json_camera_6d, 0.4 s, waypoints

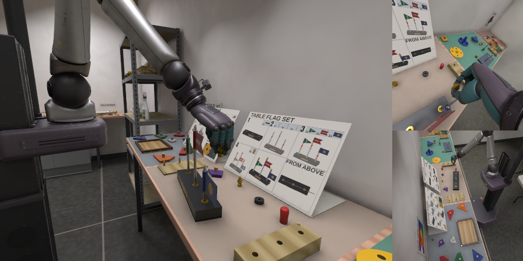R 69 54 528, 11 94 31, 80 11 -59, 3, tips 16 33 124, 17 56 125, 7 45 63, -10 42 56, -22 42 51. Base. Camera 353, 0 -98 -19
{"arm": {"position": [0.069, 0.054, 0.528], "rotation": [0.593, -0.314, 0.742, 0.798, 0.107, -0.593], "gripper": 0.003, "thumb": [0.016, 0.033, 0.124], "index": [0.017, 0.056, 0.125], "middle": [0.007, 0.045, 0.063], "ring": [-0.010, 0.042, 0.056], "little": [-0.022, 0.042, 0.051]}, "base": [0.000, 0.000, 0.000]}

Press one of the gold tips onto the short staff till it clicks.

{"arm": {"position": [0.026, 0.071, 0.545], "rotation": [0.445, -0.338, 0.829, 0.892, 0.084, -0.444], "gripper": 0.000, "thumb": [0.018, 0.047, 0.119], "index": [0.018, 0.043, 0.121], "middle": [0.007, 0.045, 0.062], "ring": [-0.011, 0.042, 0.057], "little": [-0.022, 0.042, 0.051]}, "base": [0.000, 0.000, 0.000]}
